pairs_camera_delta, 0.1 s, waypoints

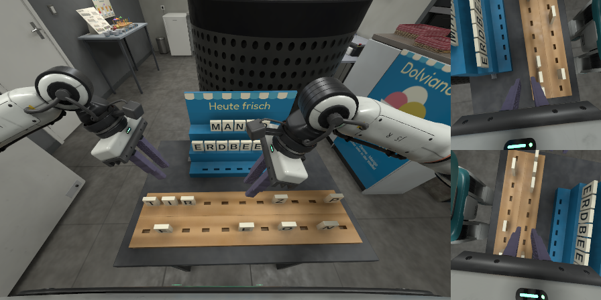R 67 98 403, -30 64 71, -1 -75 66, 28. L -185 58 438, 31 63 71, 2 75 -66, 28. Base. Head 0 48. Camera 1353, 0 -67 -74

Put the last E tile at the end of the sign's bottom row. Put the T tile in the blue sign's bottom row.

R: position x=-8 y=+69 z=-16 rotation rx=-0.5 ry=+0.1 rz=-0.2 | L: position x=-39 y=+58 z=-3 rotation rx=-0.3 ry=+0.3 rz=+0.1 | head pan=-0.8 tilt=-0.4
